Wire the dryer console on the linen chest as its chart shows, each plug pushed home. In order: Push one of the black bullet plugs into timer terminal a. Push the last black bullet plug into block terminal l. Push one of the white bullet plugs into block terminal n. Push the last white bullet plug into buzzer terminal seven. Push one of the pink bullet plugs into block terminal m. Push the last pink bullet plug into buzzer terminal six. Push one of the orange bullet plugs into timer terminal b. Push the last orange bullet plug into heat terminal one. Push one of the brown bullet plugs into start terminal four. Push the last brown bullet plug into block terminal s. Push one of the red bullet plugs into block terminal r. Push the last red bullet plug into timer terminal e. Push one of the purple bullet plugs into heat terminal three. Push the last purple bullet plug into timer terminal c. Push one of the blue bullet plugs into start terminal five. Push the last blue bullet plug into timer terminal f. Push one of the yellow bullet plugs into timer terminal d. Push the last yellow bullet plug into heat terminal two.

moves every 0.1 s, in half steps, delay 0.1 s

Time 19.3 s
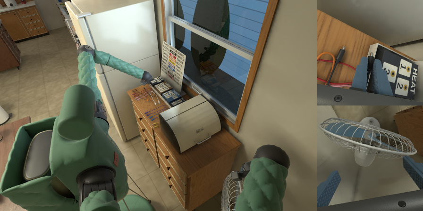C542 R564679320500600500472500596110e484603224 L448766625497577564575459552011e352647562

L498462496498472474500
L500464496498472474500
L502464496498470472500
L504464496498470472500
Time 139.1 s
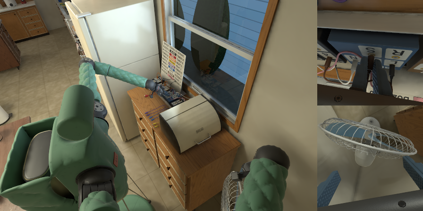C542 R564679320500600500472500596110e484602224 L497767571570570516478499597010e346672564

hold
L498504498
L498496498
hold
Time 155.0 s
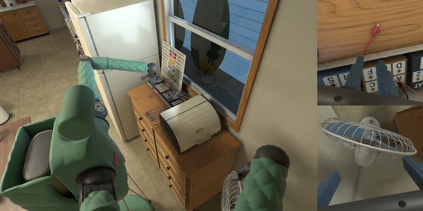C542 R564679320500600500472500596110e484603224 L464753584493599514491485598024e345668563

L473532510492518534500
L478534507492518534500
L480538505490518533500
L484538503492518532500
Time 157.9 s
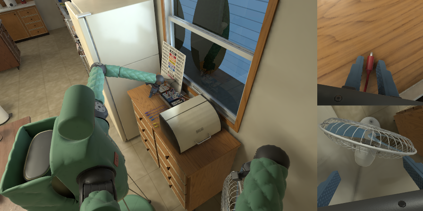C542 R564679320500600500472500596110e483603224 L453781588453588509520500598024e362686567

L498496498
hold
hold
hold
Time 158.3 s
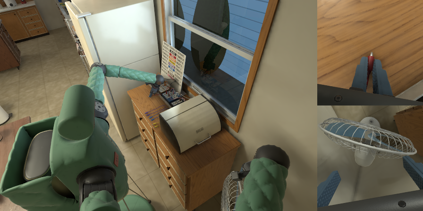C542 R564679320500600500472500596110e483603224 L453781588453588509520500598010e362686567

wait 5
L498494498
hold
hold
hold
L498476496500498494500
L498456496499498486500
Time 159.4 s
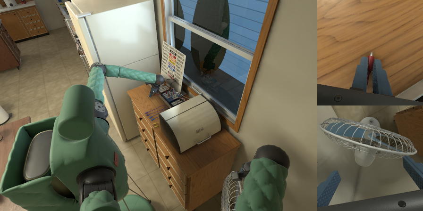C542 R564679320500600500472500596110e483603224 L453781588453588509520500598010e362686567

L496438498498498476500
L498434496496496468500
L500432498496496462500
L502432500497496460500e439444480
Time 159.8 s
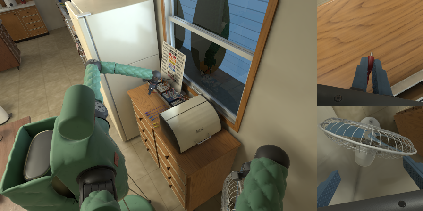C542 R564679320500600500472500596110e483603224 L453771588466594507518499598010e353676566

L506436502495496460500
L514438505494496462500
L521442511494496462500
L529446516496496462500
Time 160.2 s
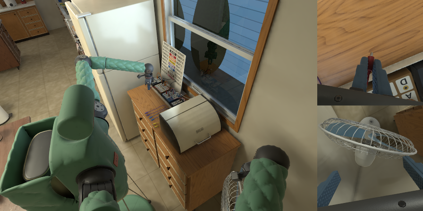C542 R564679320500600500472500596110e484603224 L454758589493600504515497599010e340664561

L537456520497496460500
L545466525497496460500
L550476529495496460500
L554484529495496460500
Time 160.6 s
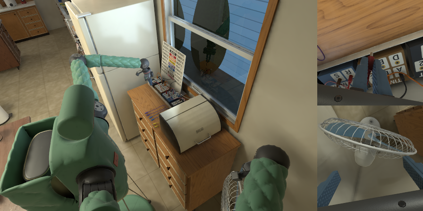C542 R564679320500600500472500596110e484603224 L461750592517599501512497599010e334660558

L556496532497496460500
L552506529496496462500
L546520527496494462500
L541534521497494460500
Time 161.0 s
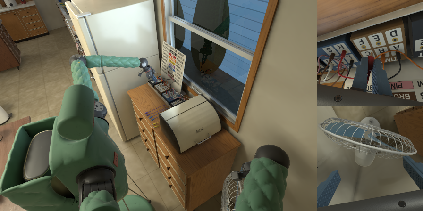C542 R564679320500600500472500596110e484603224 L473748600546589498508498600010e334662558

L525548514496496464500
L514554507498498468500
L504548502499498480500
L500536498
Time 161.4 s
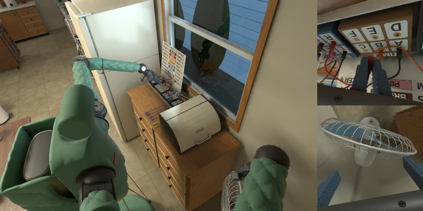C542 R564679320500600500472500596110e484603224 L479756604565576498504499600010e336666559

L498520496
L498508496
hold
hold
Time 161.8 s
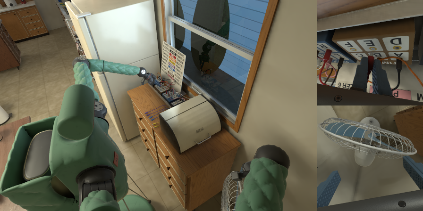C542 R564679320500600500472500596110e484603224 L479763604569572498504499600010e337668560

hold
L500502500500500496500
L500508502498500494500
L500510500
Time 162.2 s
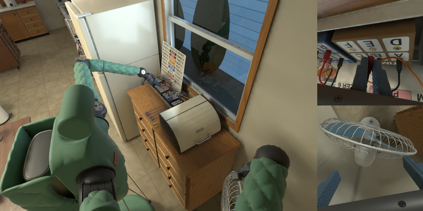C542 R564679320500600500472500596110e484603224 L480764604570571498504499600010e337668560

L498508498
L498506496500500498500
L498508498
L498512498
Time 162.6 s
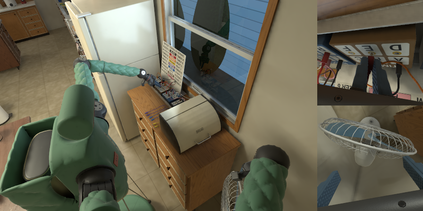C542 R564679320500600500472500596110e484603224 L480766604572569497504500600010e337669560

L498514498
L498516498
L498520498
hold
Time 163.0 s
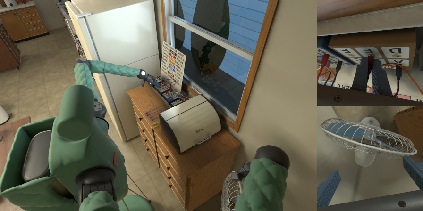C542 R564679320500600500472500596110e484602224 L480767604573569498504500600010e338670560

L498512498
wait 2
L498504498
L498498498
L498496498
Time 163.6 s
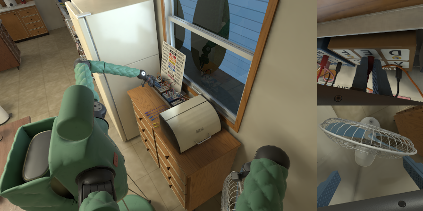C542 R564679320500600500472500596110e484602224 L480768604572569498504500600010e338670561

hold
hold
hold
L498496498502500500514
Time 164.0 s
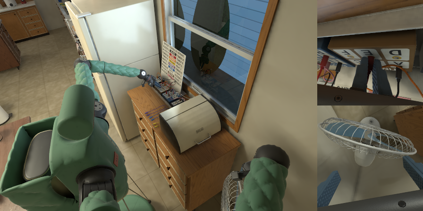C542 R564679320500600500472500596110e484603224 L480768604572570497504500600010e338670561

hold
hold
hold
hold
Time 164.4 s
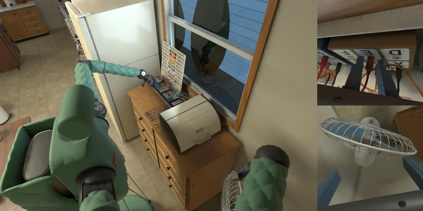C542 R564679320500600500472500596110e484603224 L480768604572570498504500600024e338670561

hold
L486478497
L472460498498498502500
L462442496497496512500
L463436490495494524500
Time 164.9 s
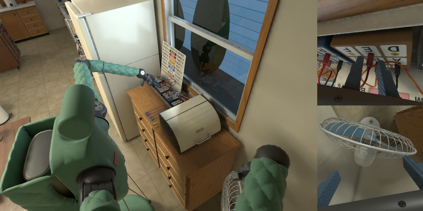C542 R564679320500600500472500596110e484603224 L477764604571570498503500600024e335667559

L467430480492492532500e489468491
L474432470492490536500
L481442457492490538500
L481452445492490540500
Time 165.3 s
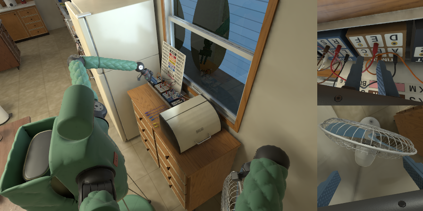C542 R564679320500600500472500596110e484603224 L471752601557582498498505600024e331660557

L480470437490490537500
L478480429490490537500
L477490424490492537500
L477496422492492540500
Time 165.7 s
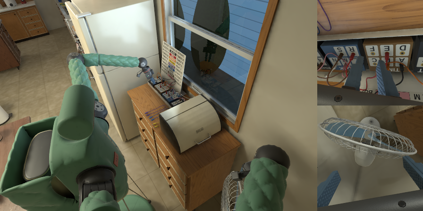C542 R564679320500600500472500596110e484603224 L467745589533594495488509599024e332656557

L479504423492492540500
L479510423490490537500
L479516425490490537500
L479518427490490537500
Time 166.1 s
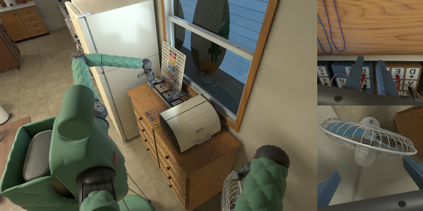C542 R564679320500600500472500596110e484603224 L462746574508599491479510597024e337658559

L481522427490492537500
L480524429490492537500
L480526429490490537500
L480526429490490537500
